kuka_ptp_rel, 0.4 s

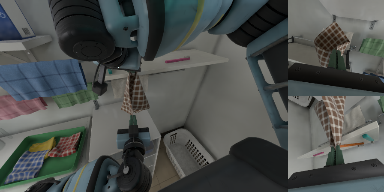R joints 149 16 -100 107 82 -106 115, 475 -99 1275, 67 -43 -60, 54 84 0, 3. L joints 64 5 -82 123 -33 -96 63, 427 -79 1072, 97 -22 -11, 23 97 6, 2. Torso joints 472. Base. Head -20 37. Camera 150 -30 1406, 75 -27 -60, -34 -94 0

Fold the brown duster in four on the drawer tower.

R: PTP_REL {A1 -0.56, A2 3.07, A3 0.83, A4 3.09, A5 -0.62, A6 2.26, A7 -2.56}
R: GRIP(0.0)
L: PTP_REL {A1 3.86, A2 6.47, A3 1.55, A4 3.97, A5 8.38, A6 3.01, A7 -7.79}
L: GRIP(0.1)
